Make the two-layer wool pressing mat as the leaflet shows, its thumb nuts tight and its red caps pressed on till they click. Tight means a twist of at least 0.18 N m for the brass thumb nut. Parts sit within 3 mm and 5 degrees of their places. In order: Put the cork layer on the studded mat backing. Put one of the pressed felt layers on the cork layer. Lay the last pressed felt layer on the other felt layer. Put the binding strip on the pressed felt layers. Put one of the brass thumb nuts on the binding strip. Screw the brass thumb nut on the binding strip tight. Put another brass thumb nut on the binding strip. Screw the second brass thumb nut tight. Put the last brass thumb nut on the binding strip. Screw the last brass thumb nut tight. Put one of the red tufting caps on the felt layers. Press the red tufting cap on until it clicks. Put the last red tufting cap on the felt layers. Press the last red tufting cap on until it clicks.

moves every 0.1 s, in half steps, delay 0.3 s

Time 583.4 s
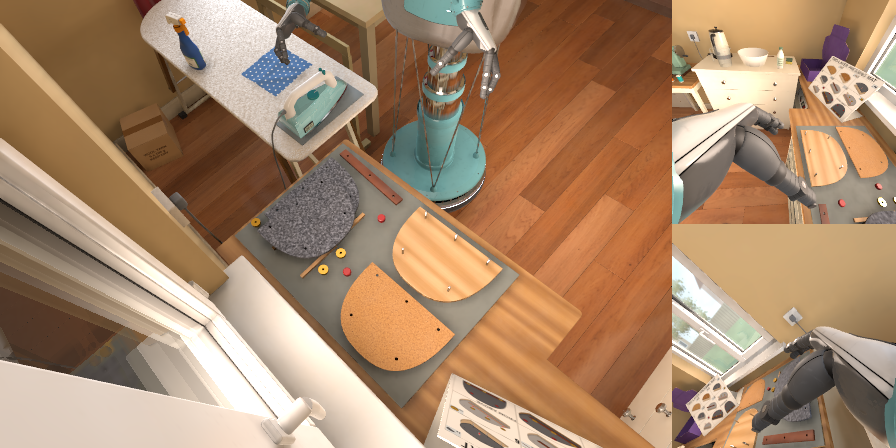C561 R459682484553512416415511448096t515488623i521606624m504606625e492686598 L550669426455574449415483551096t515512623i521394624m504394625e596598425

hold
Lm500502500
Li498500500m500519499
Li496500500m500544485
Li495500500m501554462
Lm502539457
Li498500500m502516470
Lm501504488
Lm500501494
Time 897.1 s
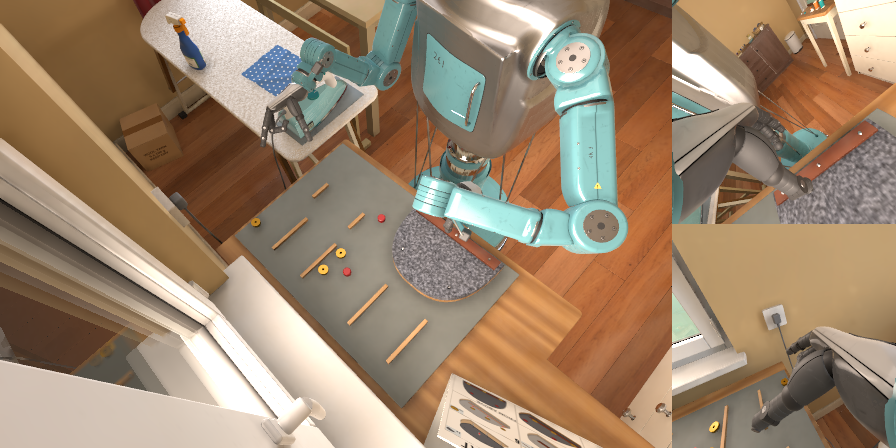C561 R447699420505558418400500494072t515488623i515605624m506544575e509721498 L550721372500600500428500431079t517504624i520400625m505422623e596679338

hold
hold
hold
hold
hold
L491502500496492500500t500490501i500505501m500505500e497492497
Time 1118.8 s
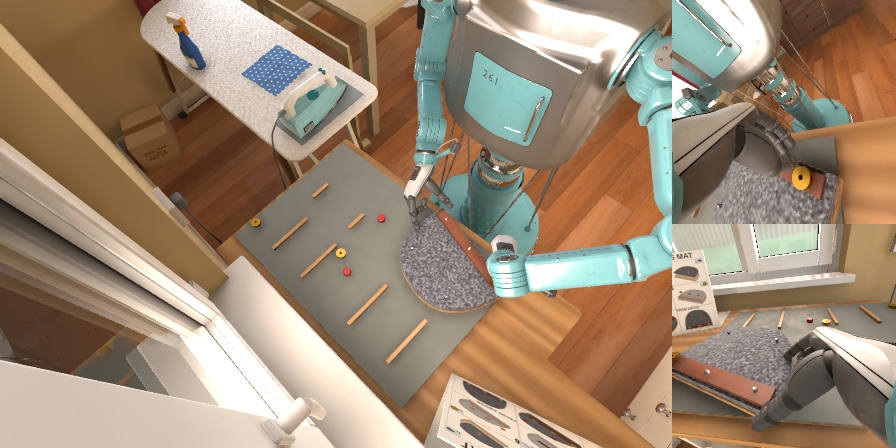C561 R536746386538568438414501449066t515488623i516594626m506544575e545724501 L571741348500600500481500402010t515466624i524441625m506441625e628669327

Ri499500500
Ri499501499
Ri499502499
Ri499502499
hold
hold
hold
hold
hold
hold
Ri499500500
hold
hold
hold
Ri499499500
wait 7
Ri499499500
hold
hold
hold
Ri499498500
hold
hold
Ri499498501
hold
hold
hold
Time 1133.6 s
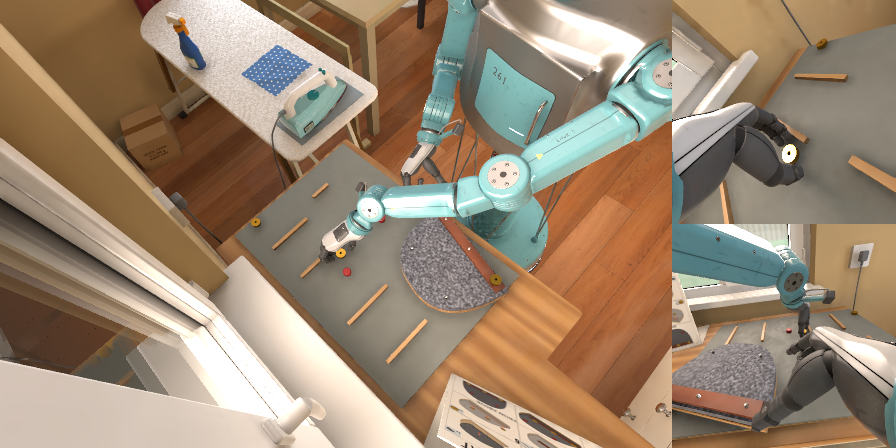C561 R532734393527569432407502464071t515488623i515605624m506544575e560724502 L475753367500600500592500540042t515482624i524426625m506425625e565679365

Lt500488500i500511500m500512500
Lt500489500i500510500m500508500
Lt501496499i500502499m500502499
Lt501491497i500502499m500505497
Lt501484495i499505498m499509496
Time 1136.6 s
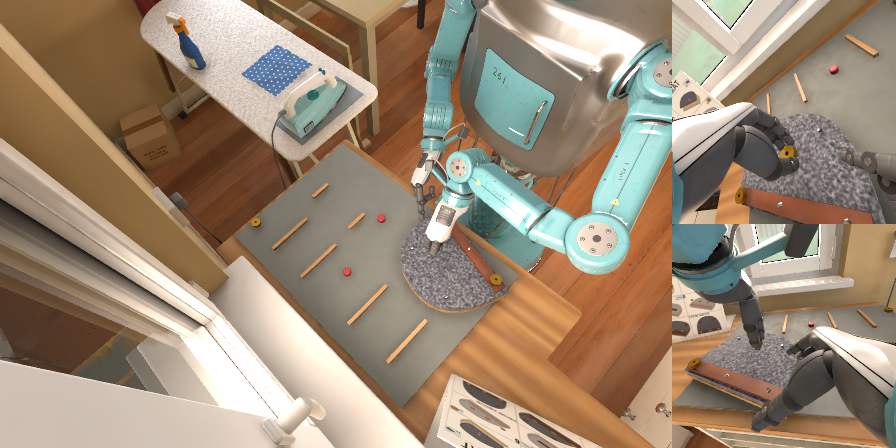C561 R541736388541568439415505448072t515488623i515605624m506544575e554724500 L539735363504600505545494589018t515469623i524438624m507435625e596675328

R504506498502500499500 L523514498e504504500
R500502500 L506510499499498498500t501486496i499504499m499510496e501504502
L503506501t501489497i499502500m500509497e498502501
Lm500509497
L500500500t500489497i499503499
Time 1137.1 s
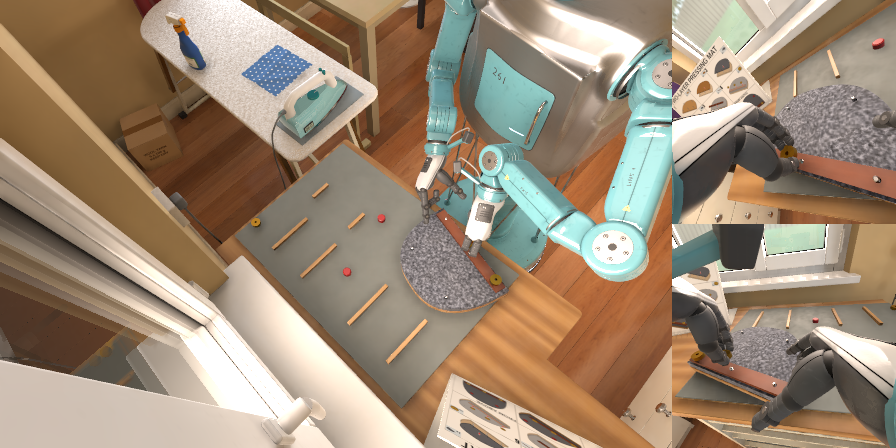C561 R544738387542570442416507447072t515488623i515605624m506544575e555724498 L556736362499600500529500596018t515469623i524438624m507435625e602677326

hold
R500504500 L498502501
R500508500 L500506500
R500514500 L501510502
R500520500 L501512502
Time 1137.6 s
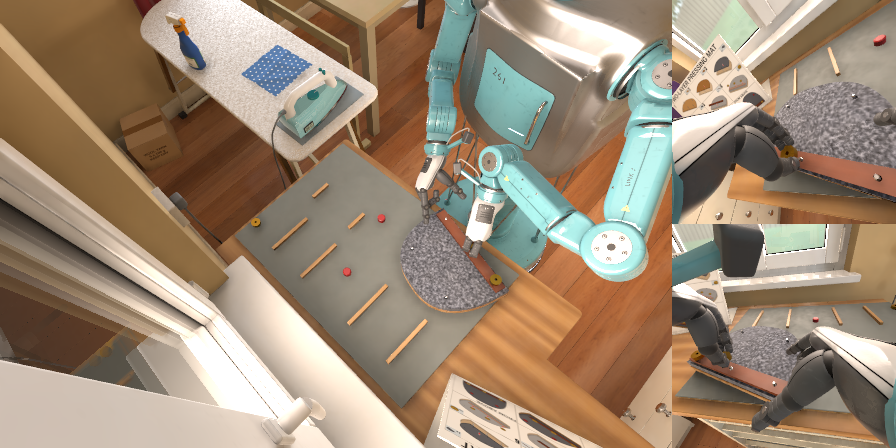C561 R544739387542570443416507447072t515488623i515605624m506544575e555725498 L557737362500600500529500596019t515470624i523437625m507435625e602677326

R500522500 L499514503
R501520502 L500512500
R500514500 L500510500
R500512500 L500508500
R500508500 L500506500
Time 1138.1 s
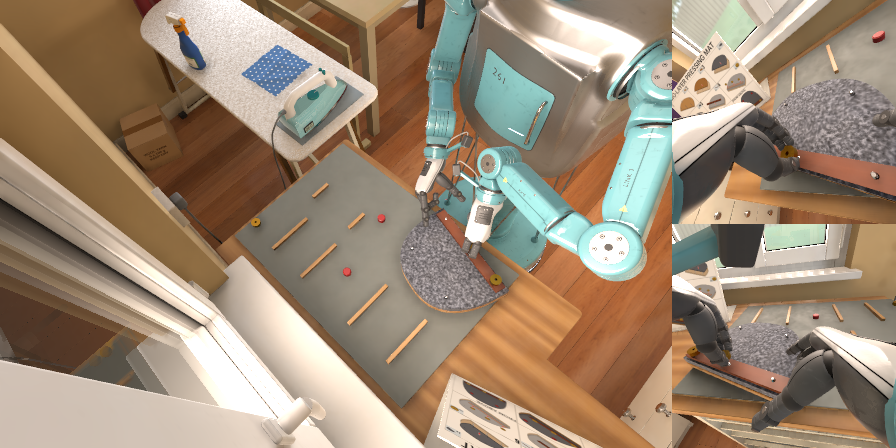C561 R544743387542570443416507447072t515488623i515605624m506544575e555725499 L557739362500600500529500596019t515470624i523438625m507435625e602678326

R500506500 L499504498
R500504500 L499504498
R500504500 L502502499
R500504500 L503502501
R500506500 L502502504i500503499
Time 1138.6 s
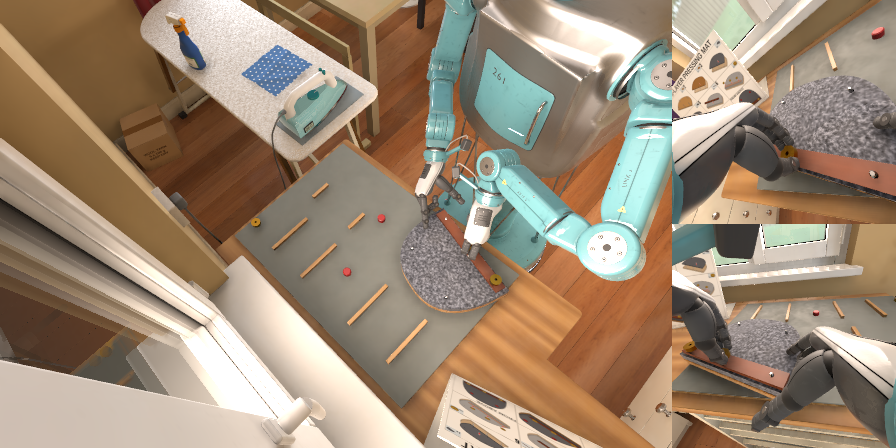C561 R544745387542570443416507447072t515488623i515605624m506544575e556725499 L557741362500600500529500596019t515470624i523438625m507435625e602679327

R500506500 Lt500487496i500504499m499509496
R500508500 L499502503t500485496i499505499m499511496
R500510500 L498502501t500484495i499506498m499512495
R500510500 L500502500
R502510499
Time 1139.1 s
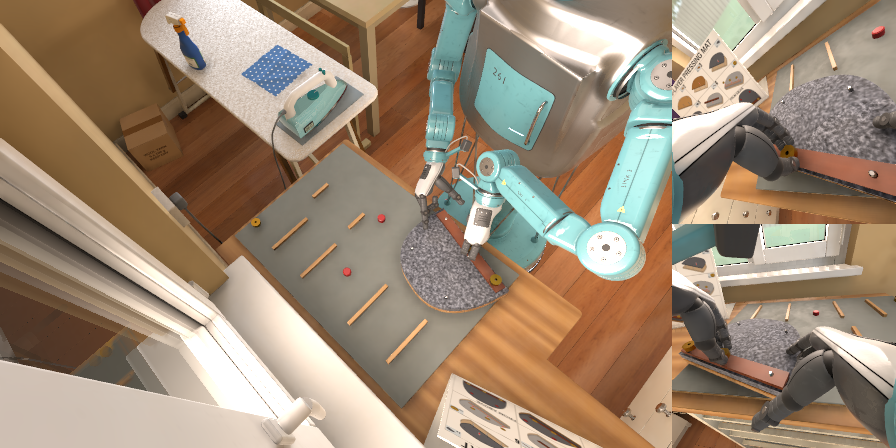C561 R543746387542570442416507447072t515488623i516606624m506544575e556725499 L557742362500600500528500596019t515470624i524437625m506435625e602680327

R502510499
Ri497500500
hold
hold
L502502499500514500500
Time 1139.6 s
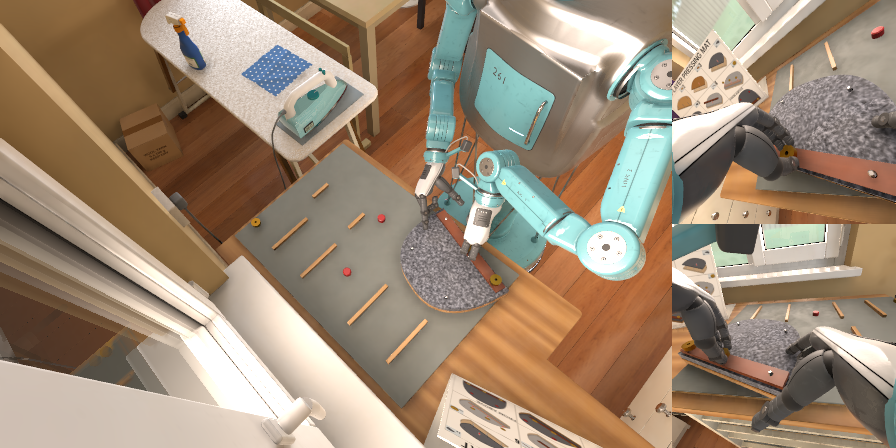C561 R543747387541570442415505447072t515488623i517606624m506544575e556725500 L556742362500600500529500596018t515469624i524438624m506435625e602680327

Ri496499500 L502504499500534500500
L502504499500566500500e537460470
L502502499502592499500
Ri496499500 L502502499502604499500e576434459
Ri496499500 L502502499500608500500
Ri496498500 L501504497500608500500
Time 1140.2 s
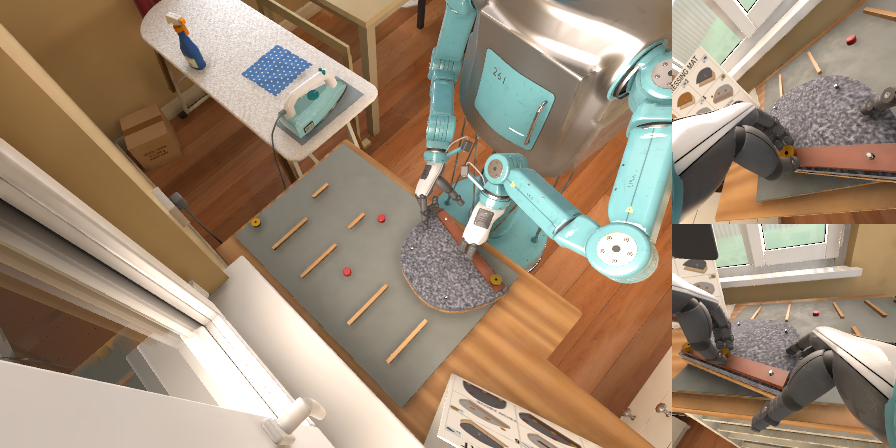C561 R544747387541570441416505447072t515488623i517606624m506544575e556725500 L557742362500600500551500586018t516469624i524438624m506435625e606676323

Ri495498500 L501504497502608499500e574452484
L501504497502608499500e546454490
L501504497503602501500t498483494i499504499
L498502496501574502500
Ri496497500 L497500497501542502500
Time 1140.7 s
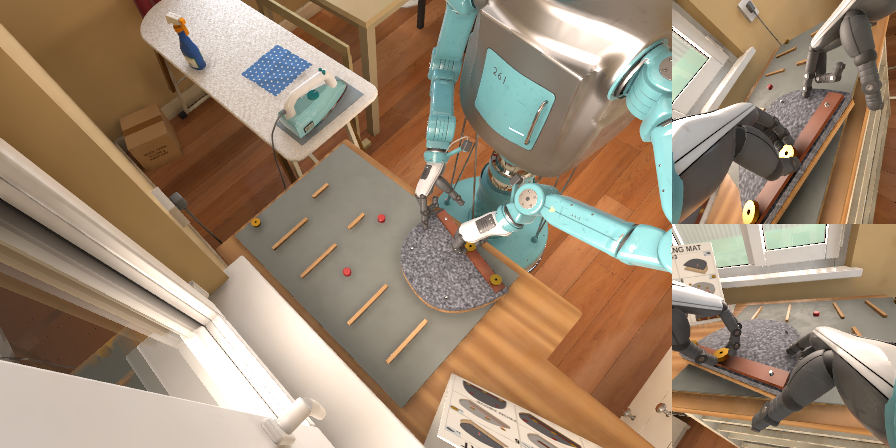C561 R544746387541570441416505447072t515488623i516607623m506544575e556724500 L557742362501600500600499507018t516469624i524439624m505435624e625660316

L497502497500526500500
L497502497500522500500
L497502497500522500500e468472506
L497502497499522498500e474480505
Ri496496501 L497502497499522498500e482490504
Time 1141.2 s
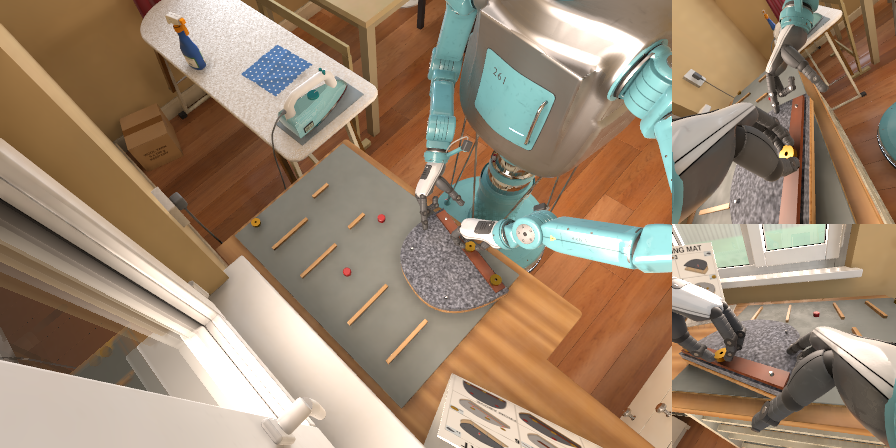C561 R544746387541570441416505447072t515488623i515607623m506544575e556725500 L558742362500600500587500451018t515470624i523439624m505436624e621648315

L497502497500522500500
L496502495500522500500
L494502496500524500500e502514499
Ri496496500 L495502498500540500500e522546495
Ri496495501 L495502498500558500500
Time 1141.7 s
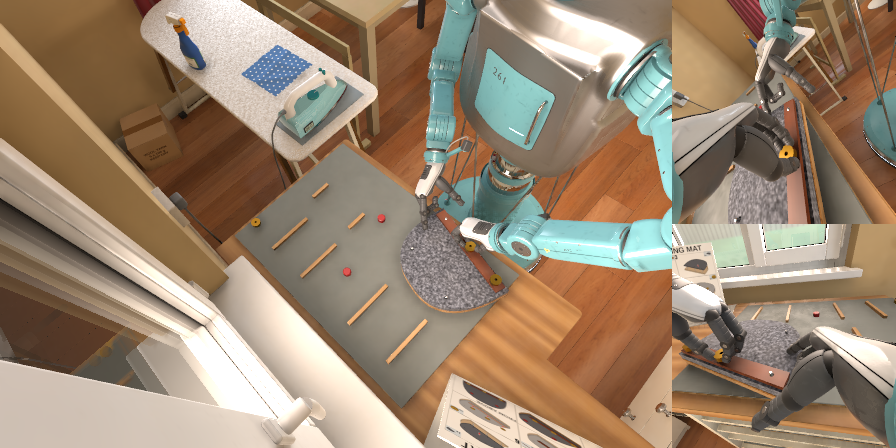C561 R543746387541570441416505447072t515488623i515606623m506544575e556725500 L558742362500600500576500435018t515470623i523439624m505436624e616643316

Ri496494501 L495502498501568502500t497482495m501510497
Ri496492502 L495502498501580502500
Ri496491502 L495502498500596500500
Ri497490502 L495502498500606500500
Ri497489502 L493502499502608499500e412516529
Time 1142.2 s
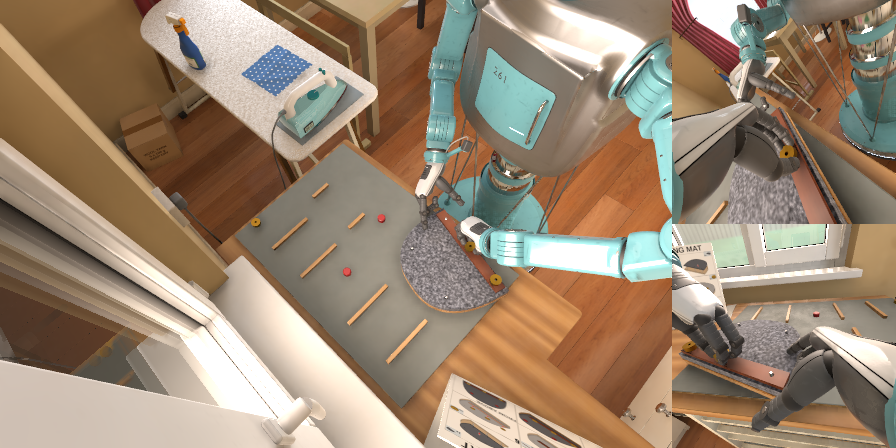C561 R543746387541570441416505447072t515488623i515606623m506544575e556724500 L558742362501600500544499410018t515470624i523439624m506436624e618653316

Ri497489502 L493502499502608499500
R503512503i497488503 L492502501500610500500e409502541
Ri497487503 L493502503500610500500e414498543
Ri497486503 L493502503500608500500e423496543
L493502503500608500500e434494543
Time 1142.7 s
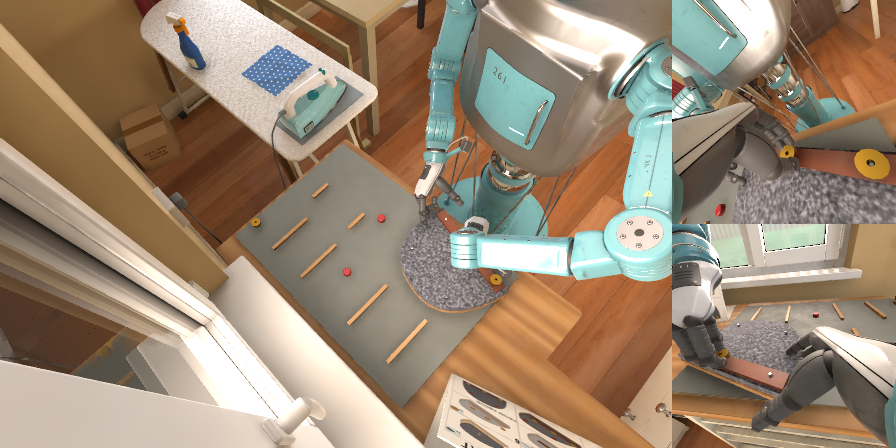C561 R543746387541570441415504447071t515488623i515604624m506544575e556724500 L558742361500600500455500411018t515470624i524438624m507435625e601659321

L495500502498610501500e444488541
L495502504498610501500
Ri497490501 L495502504500606500500t498486495i499504499m499510496e458484534
L497502503499586498500t499494499i500502500m500504499
Ri497491501 L497502503500560500500t500501500i500499500m501500500
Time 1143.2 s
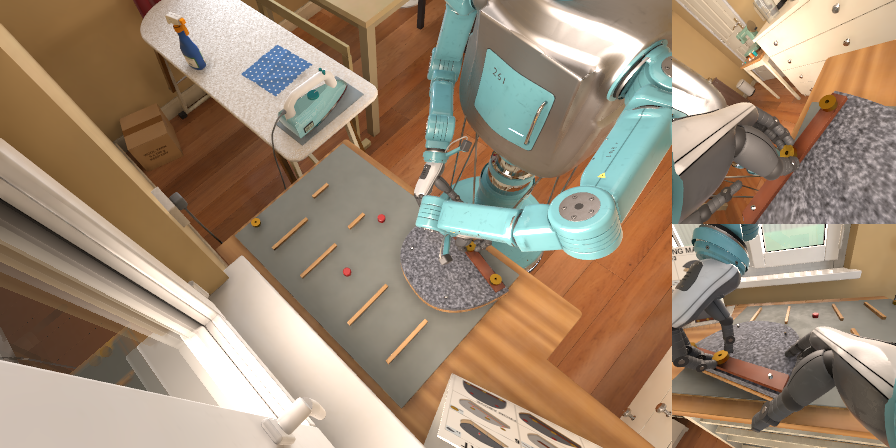C561 R543746387540570441415504447069t515488623i515600625m506544575e556725500 L557742361500600500401500487018t515469624i524438624m507435625e583657332

L499502503500520500500t500501500m500499500
L499502503500482500500t500502500i500498500m500499500
Ri497490501 L500502500500440500500t500502500i500498500m500498500
L500500500500408500500t500505500i500496500m500496500e526514480
L502500499500392500500t500506500i499494500m499496499
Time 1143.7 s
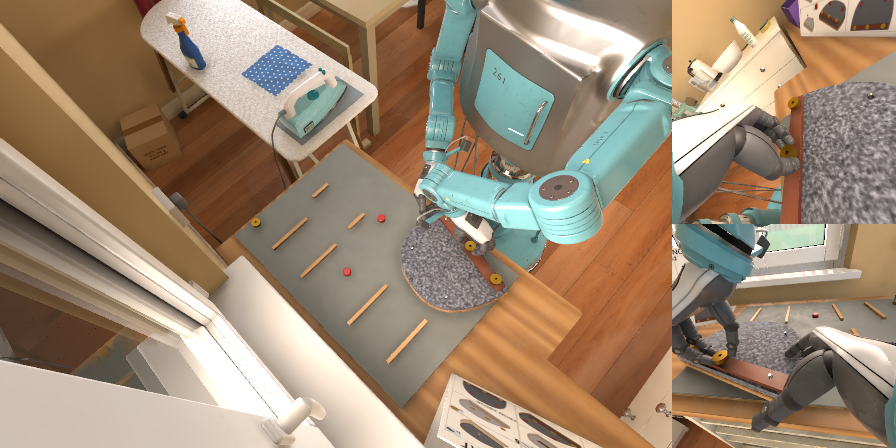C561 R543746387541570441415504447068t515488623i515599625m506544575e556725500 L557742361500600500412500548021t516471624i524436625m508433626e577654337

L499500498500390500500i500494500
Ri497492501 L501502497500390500500m499499499e556510459
L501500497500390500500i500499500
L502500499500390500500m500501500e577500457
L503500501500390500500
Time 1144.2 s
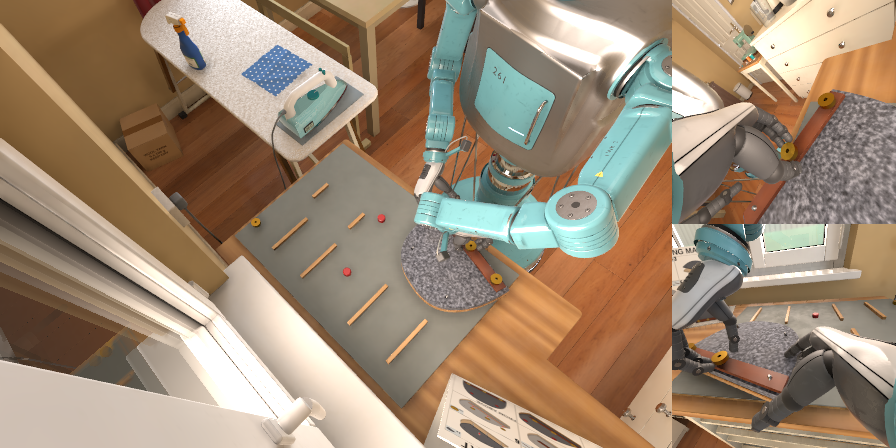C561 R543746387541570441415504447067t515488623i515597625m506544575e556724500 L557743362500600500404500472033t515477624i524429625m507428625e585659331

L503500501501390502500e590494462
L503500501501390502500
L502500499501390502500e589484473
L500502500501392502500
L501500502501414502500
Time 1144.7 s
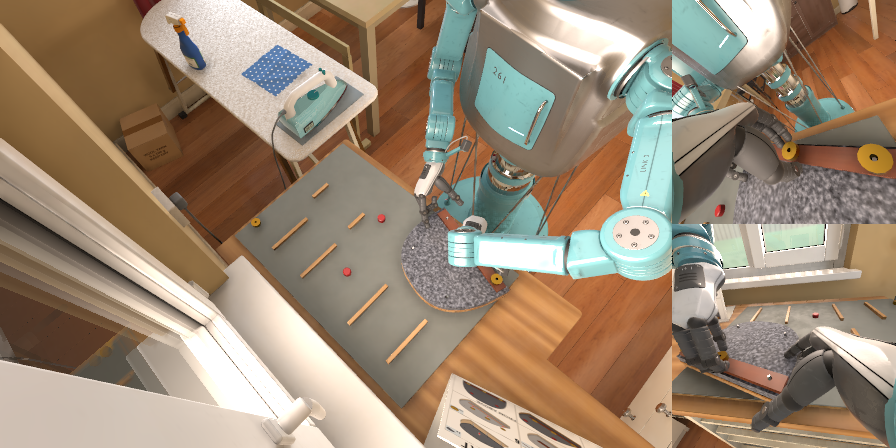C561 R543746387541570441415504447067t515488623i515597626m506544575e556724500 L557743362501600500473500404034t515478624i524428625m506429625e604659320

L502498504501442502500
L499500503500458500500e507472497
L498500501500462500500
L500500500500462500500e496470500
L503500501500462500500e511492500
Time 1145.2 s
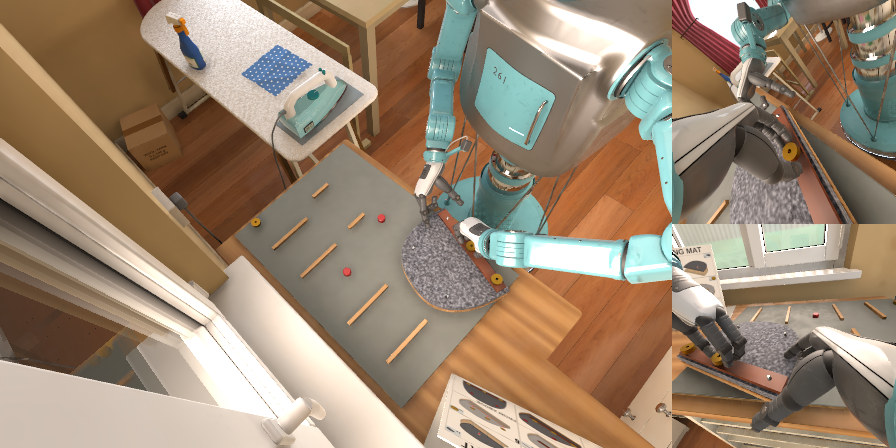C561 R543746387541570441415504447067t515488623i515596626m506544575e556724500 L557743362500600500553500415034t515478624i524428625m506429625e621654315

L502500505502460499500
L499500503500454500500
L497502499498450501500
L498500495499450503500
L498500496500442500500
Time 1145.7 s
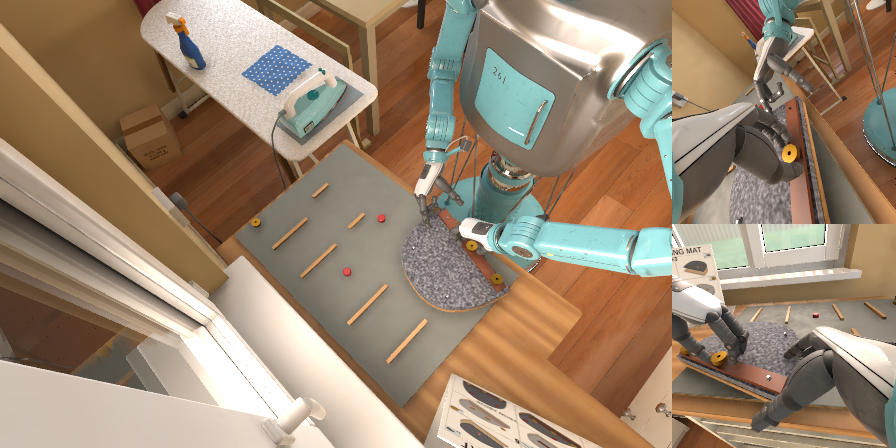C561 R543746387541570441415504447067t515488623i516596626m506544575e556724500 L558743362501600500579500439034t515478624i524428625m506429625e623651315

L499502498500422500500
L498500501499404503500
L496498500499394503500e466568517
Ri498494501 L496498500499390503500
L496500500498388501500e419574534
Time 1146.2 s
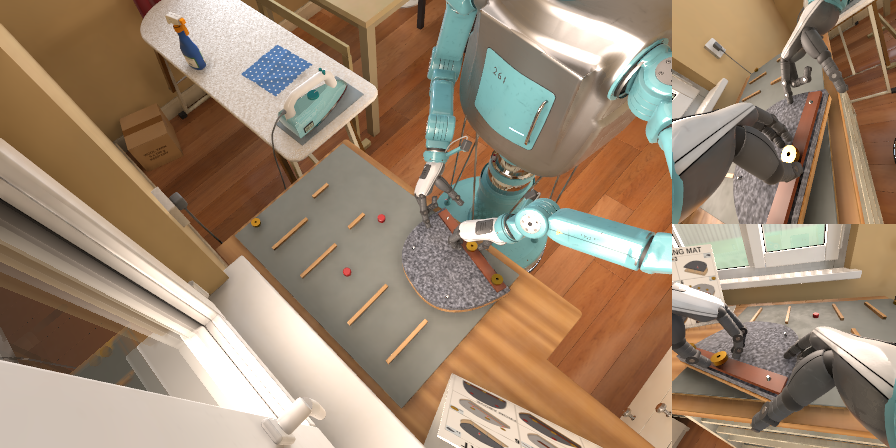C561 R543746387541570441415504447066t515488623i516595626m506544575e556724500 L558743362502600500599499487034t515478624i524428625m506429625e634666317

Ri497495501 L497500503500396500500e412562538
L499502503499422498500
L500502500497452499500
Ri497496500 L500502500497478499500
Ri497498500
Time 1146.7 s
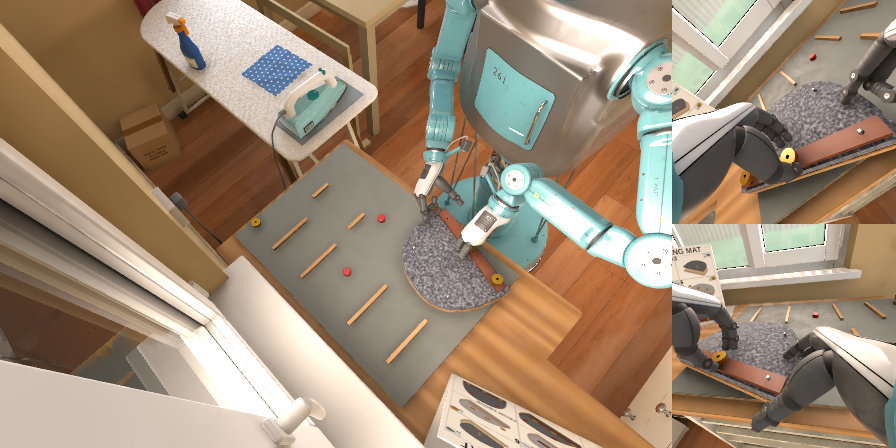C561 R543746387541570441415504447066t515488623i516595627m506544575e556724500 L557742362499600501566500575035t515478624i524428625m506429625e620684324

Ri496498499
Ri496499499
Ri496499499
Ri496499500
hold
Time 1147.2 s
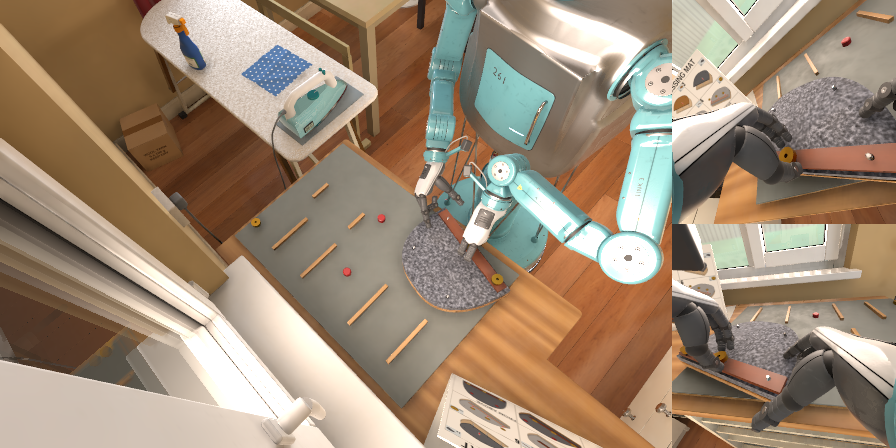C561 R543746387541570441415504447067t515488623i516595626m506544575e556725500 L557743362500600500548500588035t515478624i524428625m506429625e614688327

Ri496498500
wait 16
Ri495499500
hold
hold
Ri496499499
Ri496500499
hold
Ri496500499
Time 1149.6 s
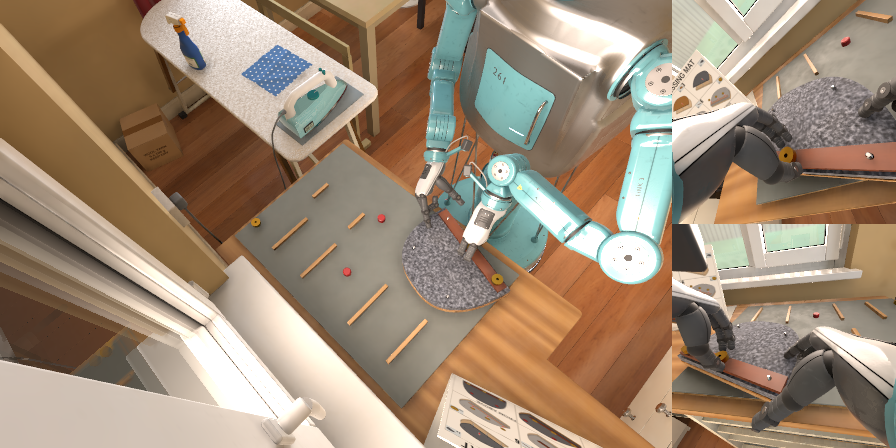C561 R543746387541570441416504447067t515488623i515596626m506544575e556725500 L557743362500600500548500588035t515478624i524428625m506429625e614688327

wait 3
Ri496499500
Ri496498500
Li500499500
Ri496497500 L500500500t500494500i500505500m500505500
L502498499t500490500i500510500m500510500
Ri496497500 L504498498t500493500i500508500m500504500
Ri496496500 Lt500496499i499500500m500501499
L499500498500508500500t500489497i499500499m500504498
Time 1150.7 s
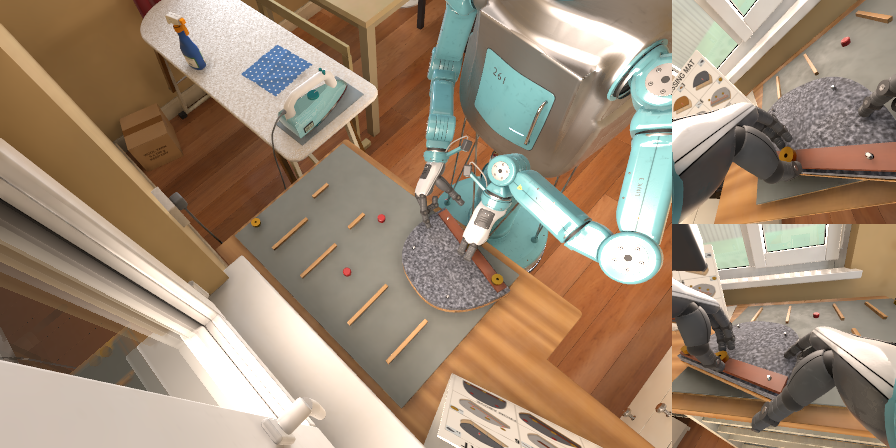C561 R543746387541570441416504447067t515488623i515596626m506544575e556725500 L557742362500600500548500588029t515475624i524431625m506432625e614688327

L499502498500524500500t501483494i499504498m499508497e513478485
Ri497496501 L499502498500554500500
Ri497495501 L498500496500586500500t500483495i500505499m500509497
L498500496500606500500t498484495
L498500496500612500500e576424468
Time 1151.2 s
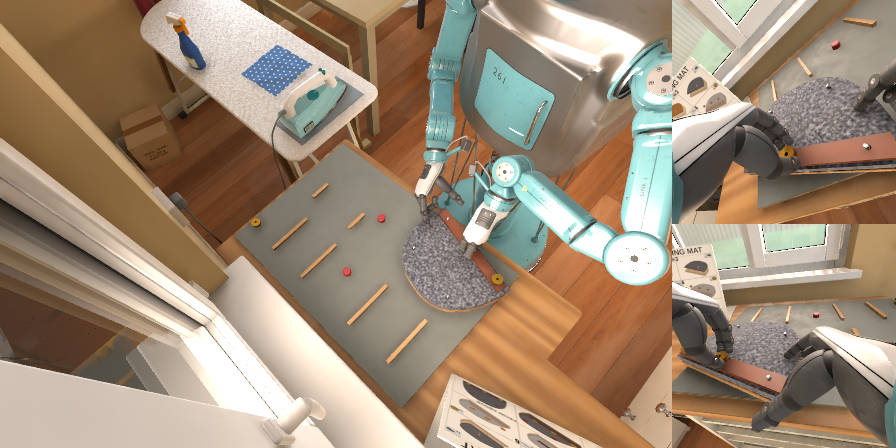C561 R543746387541570441416504447067t515488623i515596626m506544575e556724500 L557742362500600500559500581018t517469624i523437624m506435624e616686326

L498500496502612499500
L498502496502610499500t497483495
Ri496496500 L497500497503596501500e501436487
L496500495501576502500
Ri496497500 L494500496501560502500
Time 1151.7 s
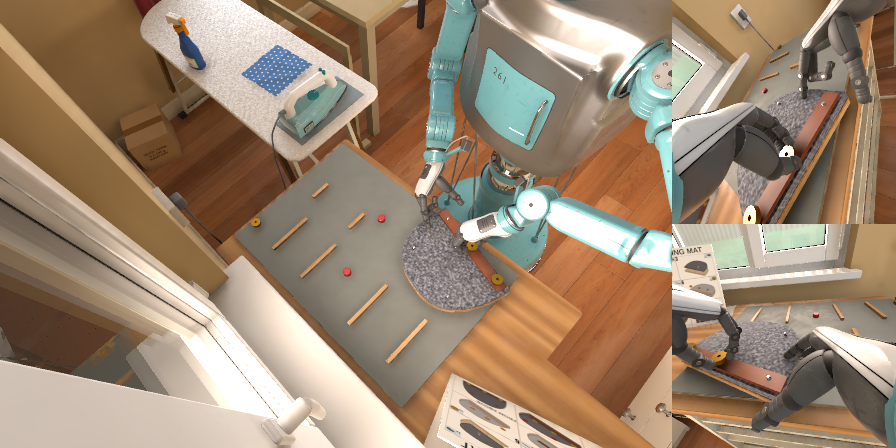C561 R543746387541570441416504447067t515488623i516596626m506544575e556724500 L558743363501600500600499500017t518470624i523439624m506436624e632670317

L494500501503556501500
L495500498503552501500t496482494m500507498
L493500494498542501500
L491500495498534501500
L490500498498532501500
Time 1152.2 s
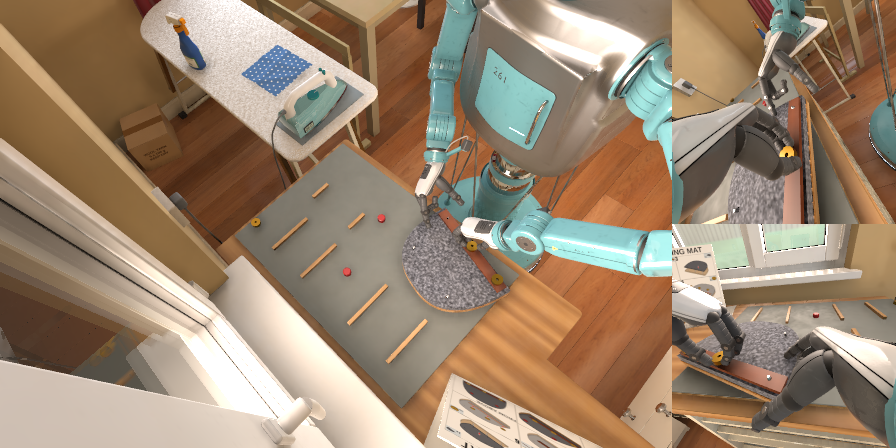C561 R543746387541570441415504447067t515488623i515596626m506544575e556724500 L559742363501600501580500441017t518471624i523440623m506437624e627654315

Ri497497500 L493500499501532502500
L493500499501534502500e514542498
L493500499501534502500t495482494e509542500
Ri497497500 L493500499500548500500
L493500499500576500500
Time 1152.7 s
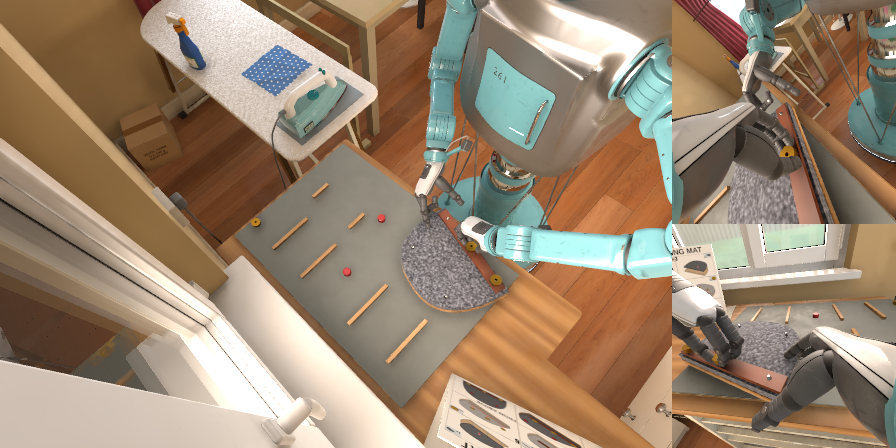C561 R543746387541570441415504447067t515488623i515596626m506544575e556724500 L558742362500600500559500419018t518470624i523439624m507436625e620650316

L493500499500602500500
L492500501503612501500e410516523
L492500501503614501500
L493500503500614500500
L492500506500612500500e407502542
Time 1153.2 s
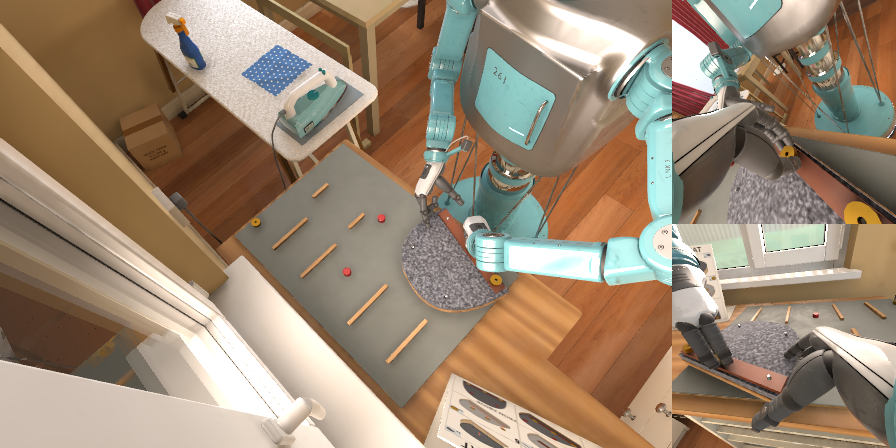C561 R543746387541570441415504447067t515488623i515596626m506544575e556724500 L559742362500600499498499400018t517470624i523439624m507436625e614659317

Ri497497500 L492500506500612500500e413494546
L494500505500614500500e424492545
Ri498496501 L495500504500614500500t495484494e434490543
L495500504500614500500
Ri498495501 L498498505500614500500
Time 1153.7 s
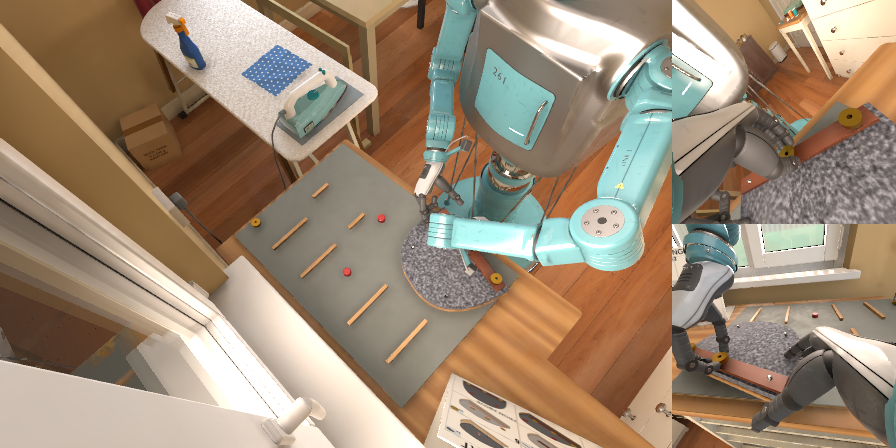C561 R543746387540570441415504447067t515488623i515597626m506544575e556724500 L558742361500600500414500448018t517469624i523438624m507435625e592660326

L500500504499600498500t497491497i500502499m500505498e465482529
Ri497497500 L500500504499574498500t500499500i500501500m500501500
L499498503500538500500t501501500i500499500m500499500
L501500502500498500500t501501500i500498500m500499500
Ri497498500 L501500502500458500500t500502500i500498500m500498500
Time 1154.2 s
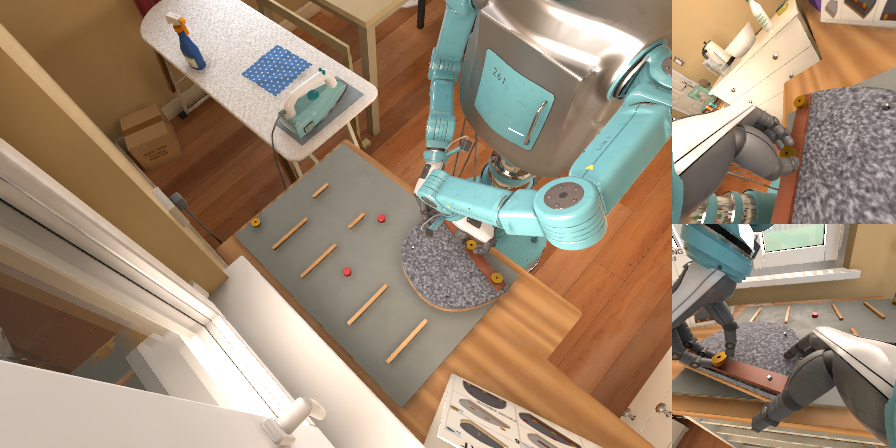C561 R543746387540570441415504447067t515488623i516596626m506544575e556725500 L557743361500600500408500539018t516470624i524438624m507434625e579656335

L500502500500420500500t500502500i500497500m500498500e522514481
L500502500500398500500t499506500i500494501m500496500
L501500497500390500500i500492501e543514468
L502500499500390500500t499504500i500495501
Ri497498500 L499500498501390502500i500499500e563506459
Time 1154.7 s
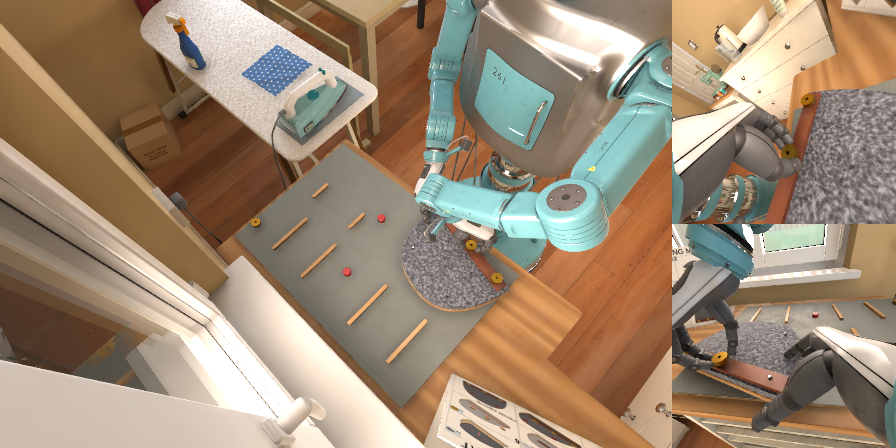C561 R543746387541570441415504447067t515488623i516597626m506544575e556725500 L558742362500600500401500510025t517473624i524434624m507431626e580657334

L500502500503390501500
Ri497498500 L499502498503390501500e580502459
Ri497499500 L502502499500390500500t499500500
L500500500500390500500
L500500500501390502500e591490472
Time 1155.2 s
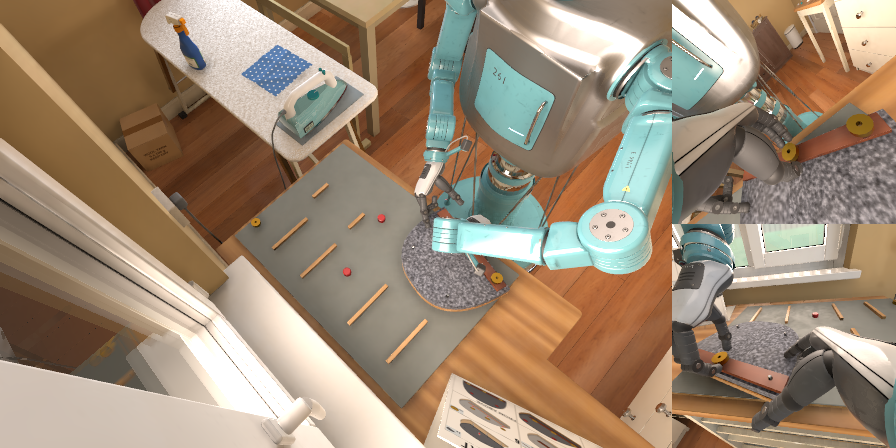C561 R543746387541570441415504447067t515488623i516597626m506544575e556725500 L558742362500600500439500421034t516477624i524429625m507428626e594660324

Ri497499499 L500502500501390502500
L500500500501402502500e566474486
Ri497500499 L500500500501426502500
Ri497499500 L498500501501444502500
Ri497498500 L500500500500452500500
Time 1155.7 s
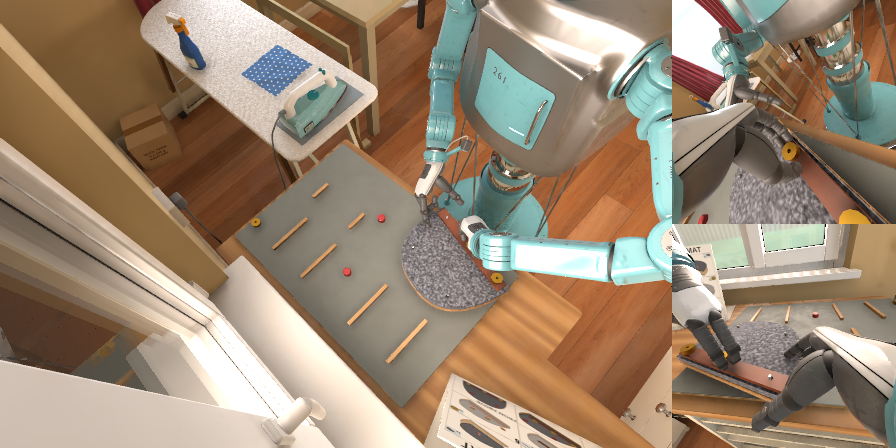C561 R543746387541570441415504447068t515488623i516598626m506544575e556724500 L558743362501600499534499406034t515478624i524429625m507428626e617658316

Ri497497500 L501500502500454500500e516488497
L502500504502452499500e537522499
Ri497496501 L501502502502448499500
Ri497495501 L499502498500444500500
L497500497498444501500
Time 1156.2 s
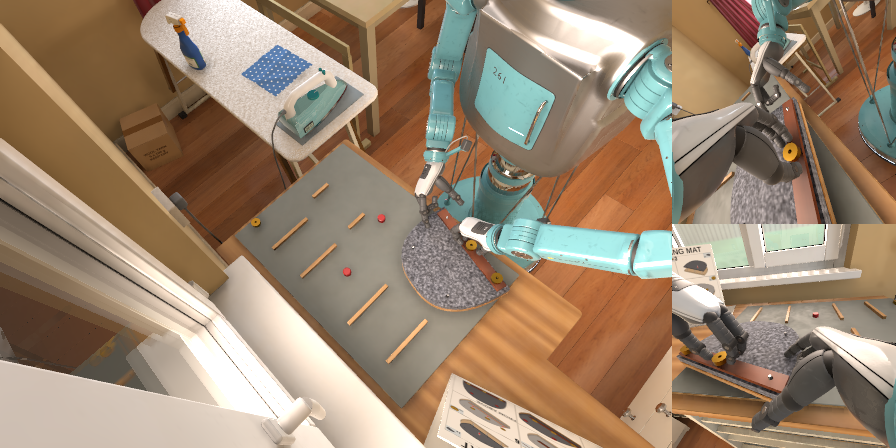C561 R543746387541570441415504447068t515488623i516598625m506544575e556724500 L558742362500600500575499433034t515478624i524429625m507428626e623652315

Ri497494501 L497500497498432501500
L499500498498414501500
L497500499499400503500e489560514
L495500498499392503500
L495500498499388503500
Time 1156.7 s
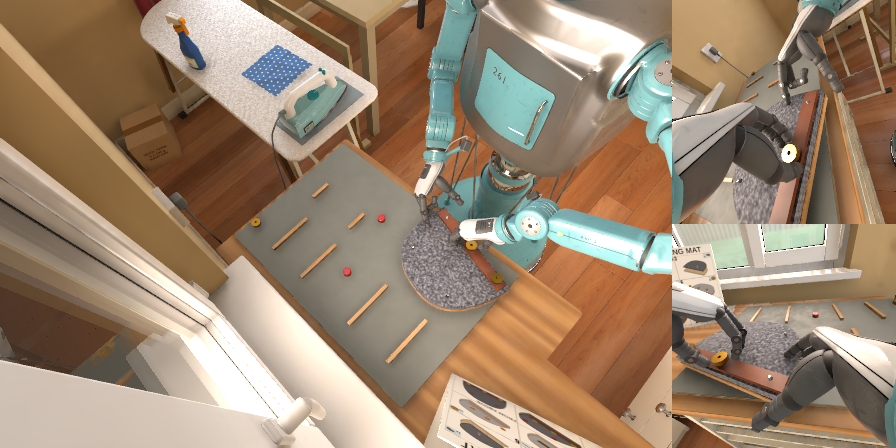C561 R543746387541570441415504447067t515488623i516597626m506544575e556724500 L558743362502600500598498483034t515478624i524429625m507428626e634665316

Ri496495500 L500500500498388501500e420576536
L501500502498404501500
Ri496496500 L500500500499430498500
L500502500499460498500
L501502502499484498500
